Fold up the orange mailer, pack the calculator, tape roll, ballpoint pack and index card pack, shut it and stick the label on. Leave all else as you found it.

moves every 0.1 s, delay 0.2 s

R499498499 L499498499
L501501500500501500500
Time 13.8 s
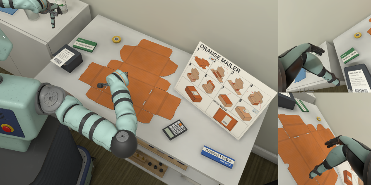C556 R481765435500600500519500598081t513490603i518589604m503590605e488709340 L400734514500600500481500402080t513510603i518411604m503410605e321685485

L508509501501504499500
L521521502502510498500
L535535502504517496500e517541511
L545547500505523494500e520557511
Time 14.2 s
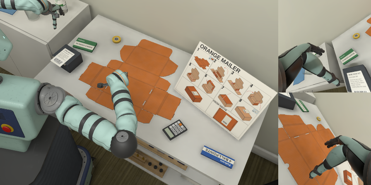C556 R481764435500600500519500598081t513490603i518589604m503590605e488709340 L404737515501600501476501403080t513510603i518411604m503410605e322687485

L552556494507526492500e523569507
L555559486509527490500e524577499
L553557478511527489500e522580491
L547550473512525488500e519577483
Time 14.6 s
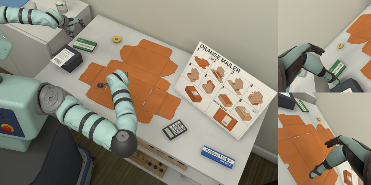C556 R481765435500600500519500598081t513490603i518589604m503590605e488709340 L428763513512599508441513420080t513510603i518411604m503410605e334718489

L539543472512521489500e515569477
L530533474512516490500e513556475
L521523478510511492500e509541478
L512513486506506495500e506526485
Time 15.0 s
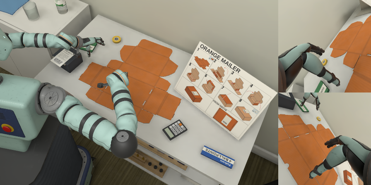C556 R481765435500600500519500598081t513490603i518589604m503590605e488709340 L447782502530594518423534446080t513510603i518411604m503410605e341746480

L504505494503503498500e503512493
L500500498501501499500
hold
hold
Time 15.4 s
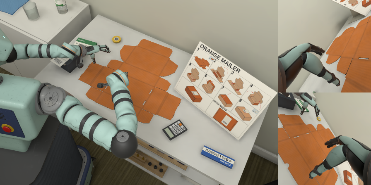C556 R481765435500600500519500598081t513490603i518589604m503590605e488709340 L450786499534592521421540453080t513510603i518411604m503410605e342753476

hold
hold
L498497499
L498496498
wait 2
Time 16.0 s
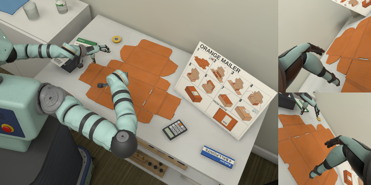C556 R481765435500600500519500598081t513490603i518589604m503590605e488709340 L450786499535591521421541453080t513510603i518411604m503410605e342753476

L498499500
Le501506496
L499498499e502516489
Le504521484
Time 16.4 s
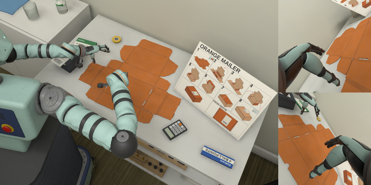C556 R481765435500600500519500598081t513490603i518589604m503590605e488709340 L450785499535591521421541453080t513510603i518411604m503410605e342753476

Le504521483
hold
hold
hold
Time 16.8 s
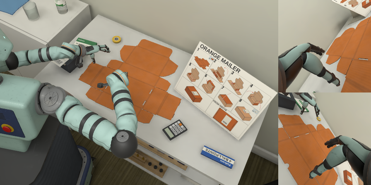C556 R481765435500600500519500598081t513490603i518589604m503590605e488709340 L450785499535592520421540453080t513510603i518411604m503410605e343761470

R501500501501499500500 L500500501m500501500
R515505507504496500500t500506501i500494501m500494500e503520501 L504505510t500494501i500506501m500506500
R530512513507494500500t500511501i500489501m500488500e504540502 L509511519t500489501i500511501m500512500
R541518519510491500500t500511501i500488501m500488500e504551506 L512515524t500489501i500512501m500512500e517478505
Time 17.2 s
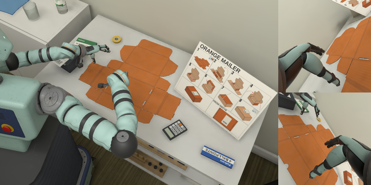C556 R482765436500600501518499598081t513490603i518589604m503590605e488709340 L450786500535591521421541453080t513510603i518411604m503411605e343762470

R547521522512489501500t500512500i500489500m500488500e506546513 L511515523t500488500i500511500m500512500e519474507
R549521523512488500500t500505500i500498500m500499500e507539520 L505506515t500490501i500505501m500503500e512483503
R549520523512488499500t501519500i500489500m500494500e508540526 L500499506t500499500i500501500m500501500e505494501
R549519522512489500500t500502500i500498500m500497500e507545533 Lt500497500i500501500m500501500e502498500
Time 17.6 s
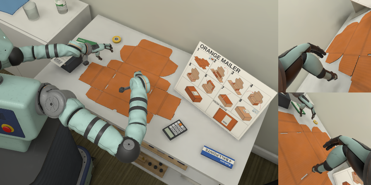C556 R501774445497599516503484599060t513503605i518575606m503576605e490728343 L456793509534592521421540453059t513497605i518425606m503425605e350753471

R551520522512489500500t500513499i500492499m500494499 Lt501484498i500510499m500507499
R551521523513489500500t500494500i500503500m500499500 Lt500500499i500499500m500502500
R549521523512489500500t500495500 Lt500497500i500502500m500503500
R543519521511490499500i500504500 Lt499508501i500497500m500499501
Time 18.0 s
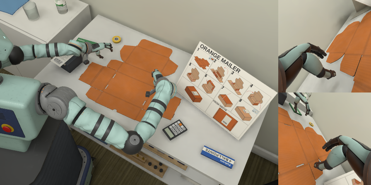C556 R524784456491594532486467593045t513513605i518569605m503571605e493747357 L456793510535591521422541453046t513488604i518430606m504428605e351752472

R535515518509492499500 Lt500504500
R519507510505496499500 Lm500499500
Li500499500
Lt500501500
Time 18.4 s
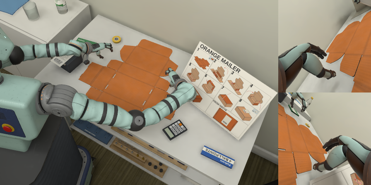C556 R541792466484588545473453584053t513507605i518572605m503572605e496756386 L456793510535591521421540453052t513493605i518428606m504428606e351752472

hold
hold
hold
R498497500
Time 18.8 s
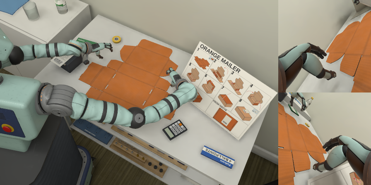C556 R542792466486588545473453584053t513507605i518572605m503572605e496755389 L456793510535591521421541453053t513494605i518428606m504428605e351752472

R497496499
hold
hold
hold
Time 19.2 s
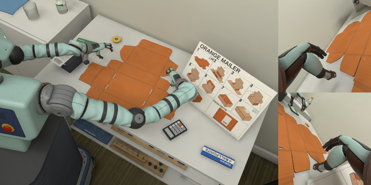C556 R541792466486588545473453584053t513507605i518572605m503572605e496756388 L456793510535591521421541453054t513494605i518428606m504428605e351752472

R499499499 L499499499
R498504499e497512508 L499505498e503518492
R498512499e495525511 L499512498e504539485
R499515500e496529510 L499516499e505545484
R499510500e497523508 L499511501e506537485
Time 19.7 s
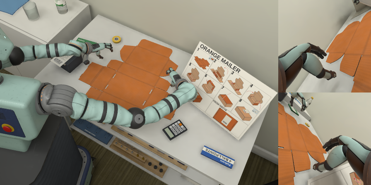C556 R541793465486588545473453584053t513507605i518572605m503572605e495758389 L456794510535591521421540453054t513494605i518428606m504428605e351755470

R499501499e498513506 L498500500e507522485
Le505508490
R497496498
hold
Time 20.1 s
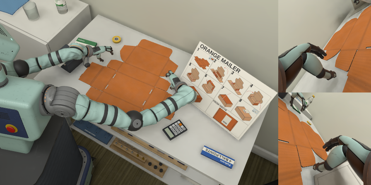C556 R542798466486588545473453584053t513507605i518572605m503572605e494768391 L456799510535592520421540453054t513494605i518428606m504428605e353771464

hold
R501509501 L503510500498500503500e508489503
R502519501 L505519500496500505500e514481505
R501518500 L503516501497500504500e511485504
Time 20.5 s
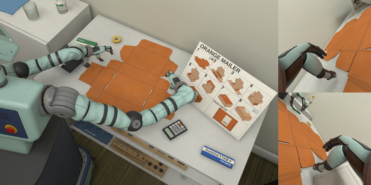C556 R541798466486588545473453584053t513507605i518572605m503572605e493768392 L456799510534592520421540453054t513494605i518428606m504428605e354770463

R497510499 L499510499e504494502
R489504496 L495504494e496502501
R482501493 L491500489e490507502
R478500488500501500500 L485500487500501500500e481512505
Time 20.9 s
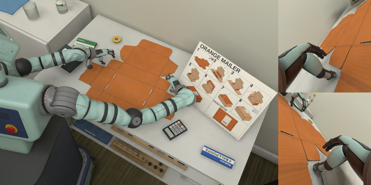C556 R542805466486588545473453584052t512508605i518572605m503572605e492770393 L457806510530594517419534452052t512492605i518428606m504428605e356767465

R476500482500502500500t502497500 L479500486500502500500e473513509
R474500476500502500500t502496500 L477500481500503500500t500503500e469512511
R474500470501502501500t502495500 L477500475500503500500t500504500e471512507
R477500466501503501500t502494500 L479500470500504500500t500505500
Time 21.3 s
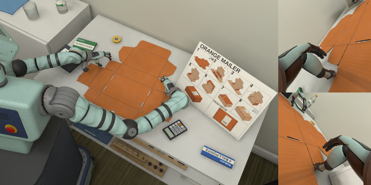C556 R532805460488589544474454585051t511509605i518572605m503572605e486777378 L450806504530594517419534453051t513491605i518428606m504428605e344773468

R479500464500503501500 L482500468
R479500464t502494499 L482500468499502500500t501506500
R479500464t502494499 L481500468
R478500464501500501500t502493499 L481500469t502506500
